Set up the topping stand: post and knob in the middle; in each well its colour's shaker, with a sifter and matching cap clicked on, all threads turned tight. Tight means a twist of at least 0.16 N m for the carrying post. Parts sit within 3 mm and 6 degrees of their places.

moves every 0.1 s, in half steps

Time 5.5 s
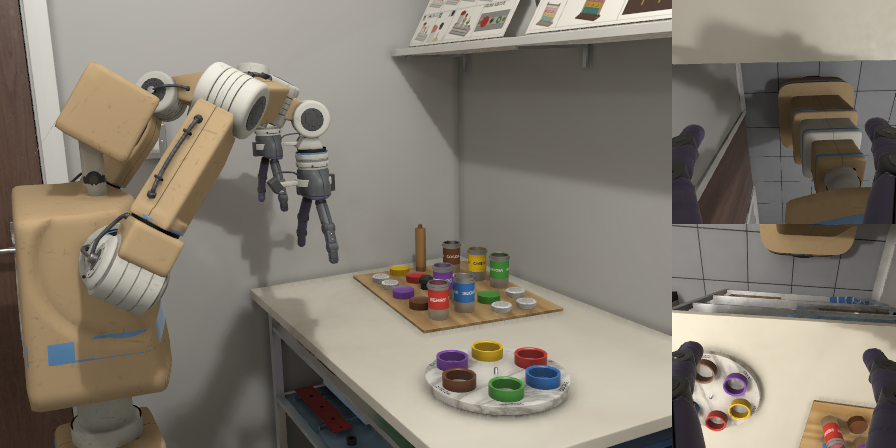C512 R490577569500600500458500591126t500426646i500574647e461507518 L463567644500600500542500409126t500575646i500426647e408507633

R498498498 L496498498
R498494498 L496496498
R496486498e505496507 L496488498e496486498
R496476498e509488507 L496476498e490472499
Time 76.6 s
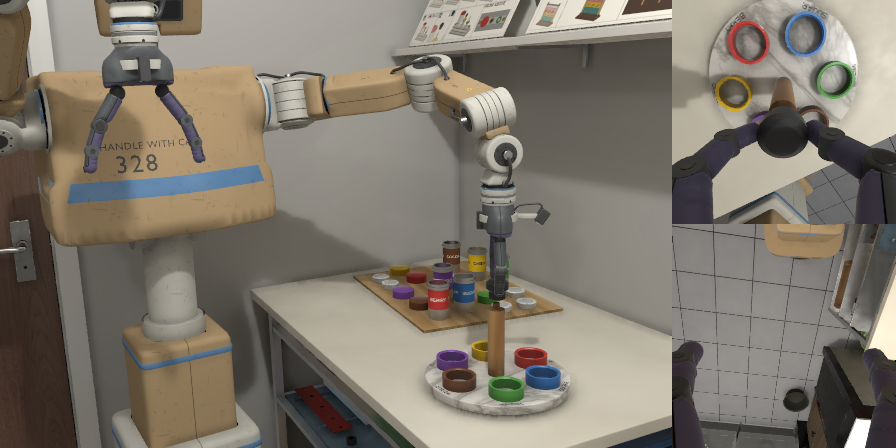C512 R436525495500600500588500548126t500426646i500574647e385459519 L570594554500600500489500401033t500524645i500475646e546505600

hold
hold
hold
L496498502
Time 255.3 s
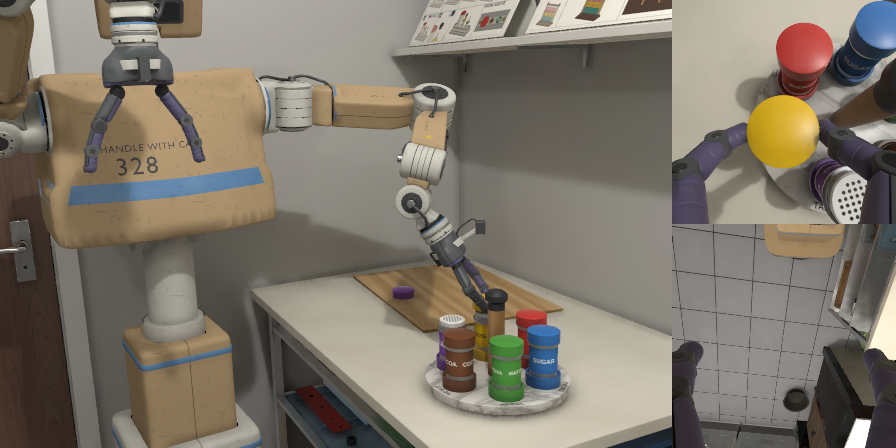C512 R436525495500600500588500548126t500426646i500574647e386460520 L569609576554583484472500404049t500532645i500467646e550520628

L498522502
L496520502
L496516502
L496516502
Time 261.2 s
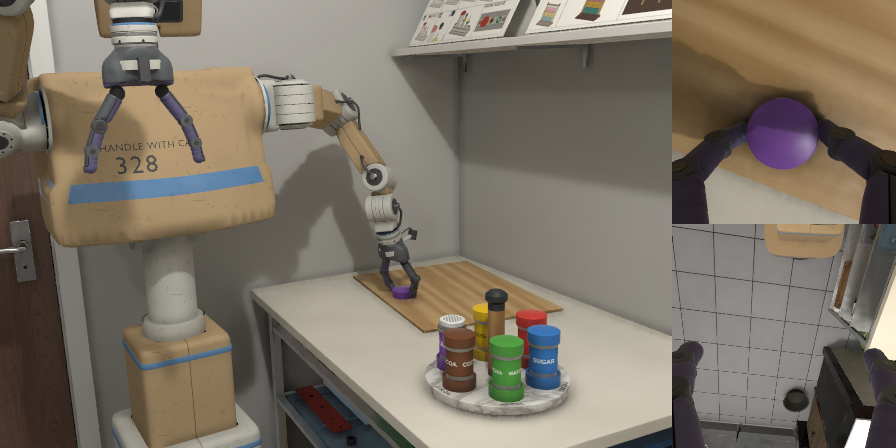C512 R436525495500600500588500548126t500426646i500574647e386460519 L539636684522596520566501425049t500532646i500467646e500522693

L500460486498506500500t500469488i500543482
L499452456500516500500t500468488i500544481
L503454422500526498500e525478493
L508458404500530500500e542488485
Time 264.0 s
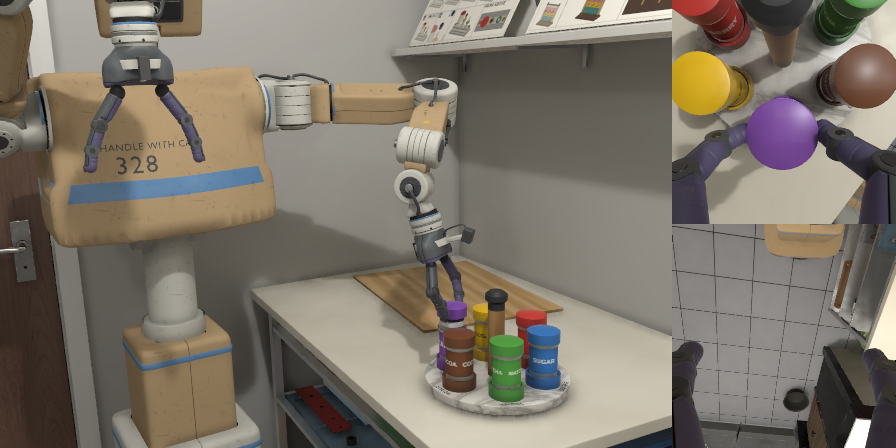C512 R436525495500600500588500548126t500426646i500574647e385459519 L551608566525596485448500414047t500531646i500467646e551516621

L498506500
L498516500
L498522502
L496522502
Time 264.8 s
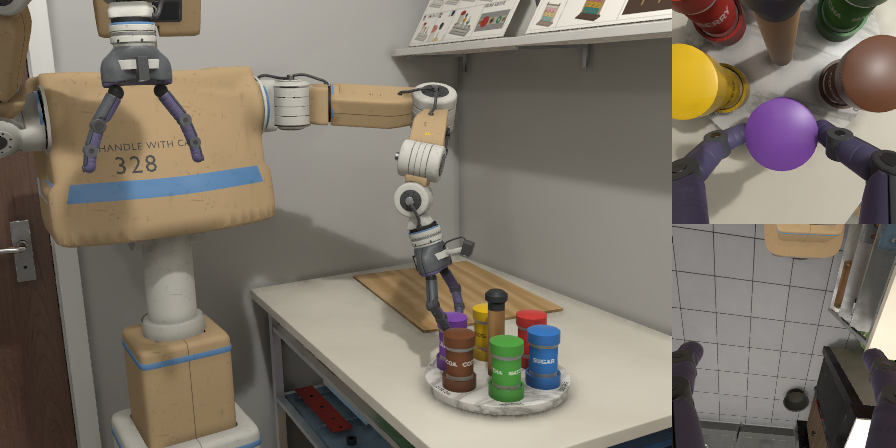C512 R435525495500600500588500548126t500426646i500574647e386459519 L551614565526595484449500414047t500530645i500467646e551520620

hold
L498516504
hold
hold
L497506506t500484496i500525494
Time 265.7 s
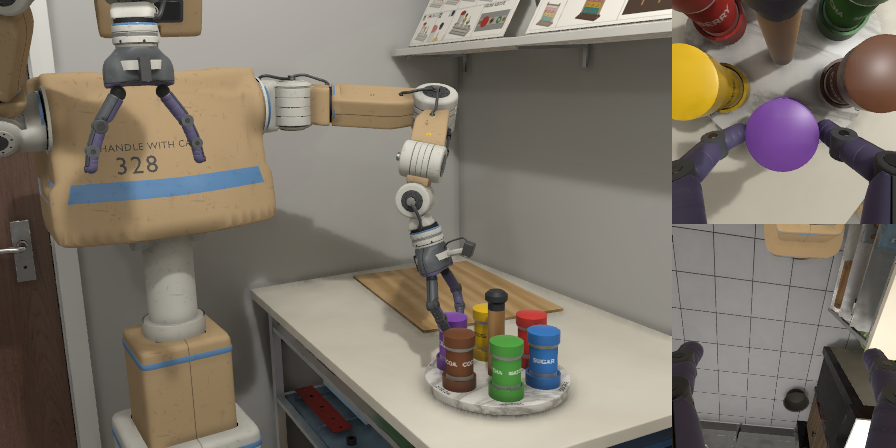C512 R436525495500600500588500548126t500426646i500574647e386460519 L551614566525596485449500414054t500534645i500463646e551520620

L496488502t500521500i500482500
L496468500t500520500i500487500
L492452499t500509500i500493500
L468448494
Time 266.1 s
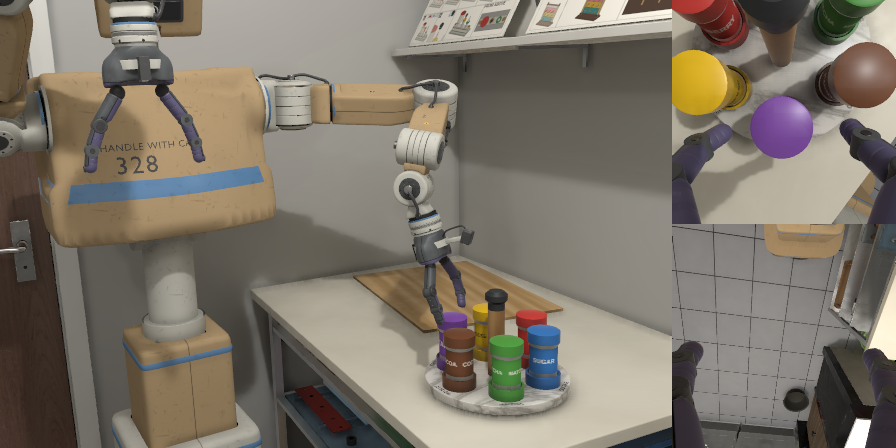C512 R436525495500600500588500548126t500426646i500574647e385459519 L550608566525595484448500414088t500554645i500450646e551517621

L441454487t500498501e497476455
Re506502501 L418458478t500498501e491458424
L406464476e480442401
L400466476e465436387
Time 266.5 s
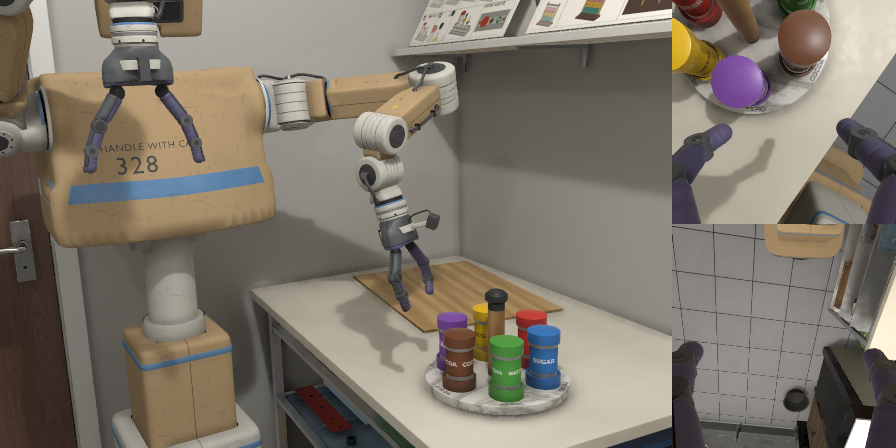C512 R436525495500600500588500548126t500426646i500574647e385459519 L532599561525595484448499414085t500551646i500449646e549509606

L406468478e455444392
L419474484e454454412
L437482488e454460430
L466490494e472476464
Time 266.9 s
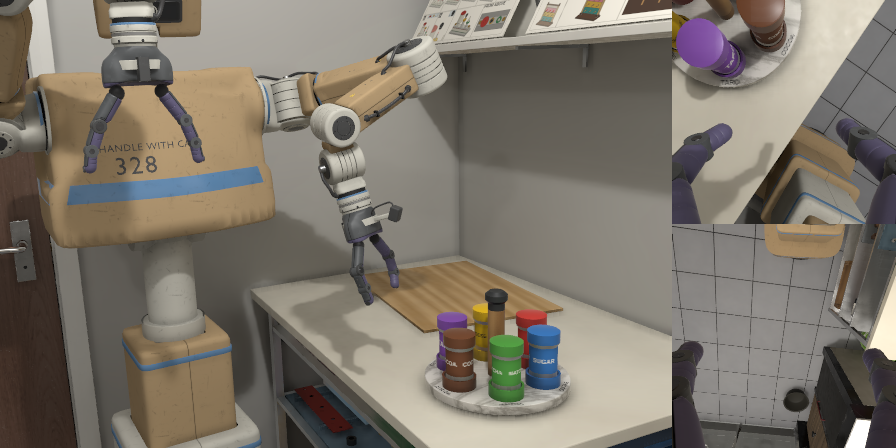C512 R436525495500600500588500548126t500426646i500574647e386459520 L517594557526595484448500414085t500551646i500449646e539498586

L486494498
hold
hold
hold
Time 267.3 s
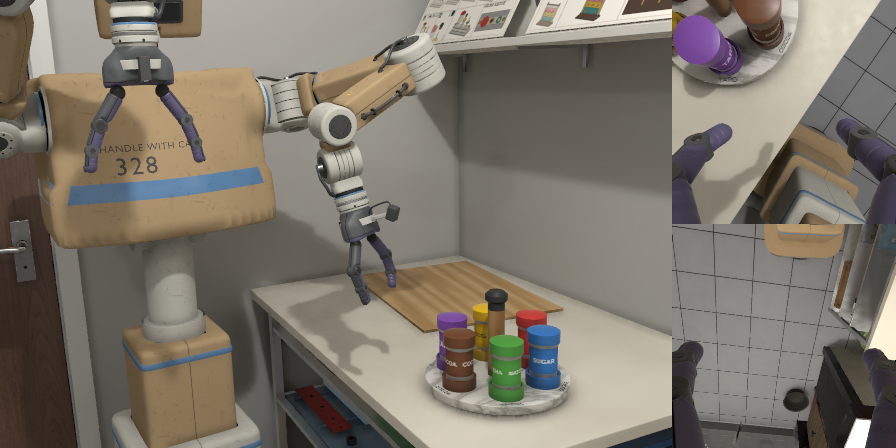C512 R436525495500600500588500548126t500426646i500574647e386460520 L517594557525596485449500414085t500551646i500449646e537496585

hold
hold
hold
hold
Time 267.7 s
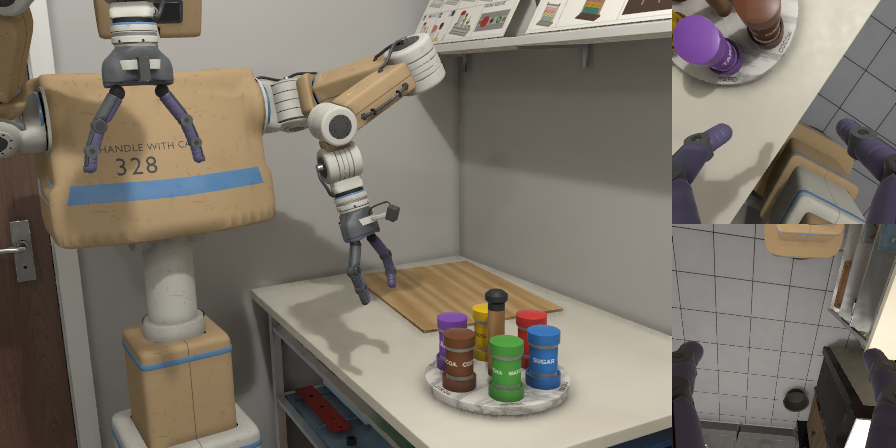C512 R436525495500600500588500548126t500426646i500574647e386460520 L517594557525596485448500414085t500551646i500449646e537496585

hold
hold
hold
hold
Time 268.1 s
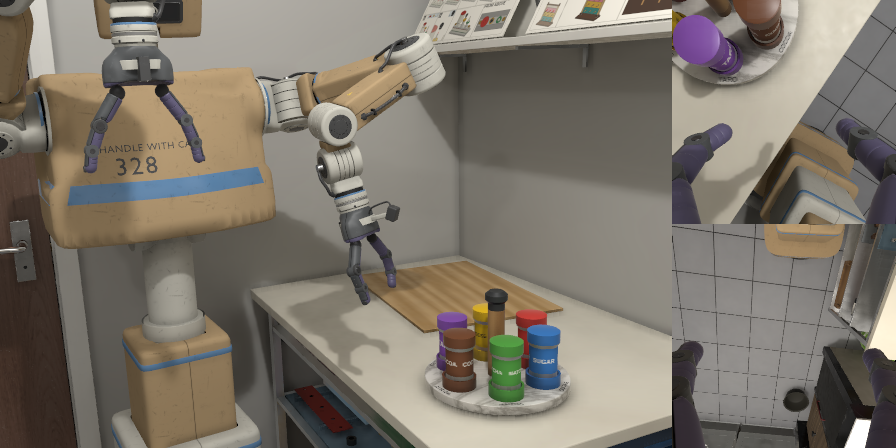C512 R436525495500600500588500548126t500426646i500574647e386460520 L517594557525596485448500414085t500551646i500449646e537497585

done
